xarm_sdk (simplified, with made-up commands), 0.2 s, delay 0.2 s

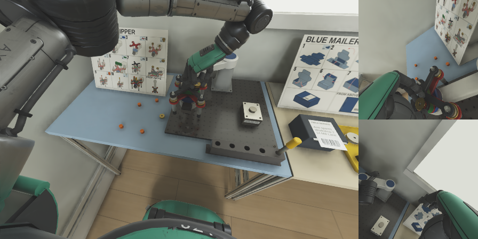R 478 -213 498, 0 -1 -100, 100 0 0, 96, tips 15 -12 123, 21 106 124, 4 106 125, -13 107 122, -28 104 102. L 518 34 190, 0 0 -100, 19 -98 0, 20, tips 15 -29 125, 24 -63 126, 6 -64 126, -10 -40 66, -21 -39 60. Base. Head 11 45. Camera 139 16 481, 59 14 -80, 19 -98 -3
right.set_servo_cartesian([477.8, -212.8, 498.0, 179.9, 0.3, 90.0])
right.set_gripper_position(850)
right.move_thumb(14.9, -12.0, 123.1)
right.move_index(21.1, 105.6, 124.2)
right.move_middle(3.9, 106.3, 125.3)
right.move_ring(-12.5, 106.7, 121.6)
right.move_little(-28.1, 104.4, 102.2)
left.set_servo_cartesian([518.5, 33.9, 190.3, -179.8, 0.0, 11.1])
left.set_gripper_position(179)
left.move_thumb(15.4, -28.5, 124.5)
left.move_index(23.9, -63.3, 126.2)
left.move_middle(6.1, -64.3, 125.8)
left.move_ring(-9.7, -40.4, 65.8)
left.move_little(-21.5, -39.0, 59.7)
base.move(0.0, 0.0, 0.0)
head.move(11.1, 44.9)

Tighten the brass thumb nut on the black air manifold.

right.set_servo_cartesian([477.8, -212.9, 498.1, 179.9, 0.3, 90.0])
left.set_servo_cartesian([518.4, 35.0, 189.1, -179.9, 0.5, -23.6])
left.set_gripper_position(22)
left.move_thumb(16.5, -43.5, 120.3)
left.move_index(22.8, -54.8, 123.4)
left.move_middle(6.1, -57.2, 123.2)
left.move_ring(-9.7, -40.4, 62.8)
left.move_little(-20.5, -39.0, 56.7)
